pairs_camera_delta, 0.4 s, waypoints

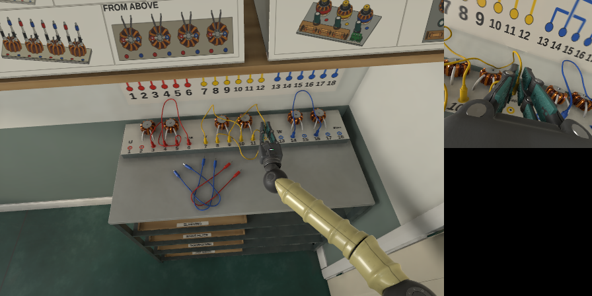R 172 -76 1062, -7 -83 55, 100 -8 1, 11. Base. Camera 965, -3 -54 -84

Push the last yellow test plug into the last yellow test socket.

position x=+0 y=+9 z=+11 grip=-3 | base forward=+0 left=+0 turn_left=+0.0
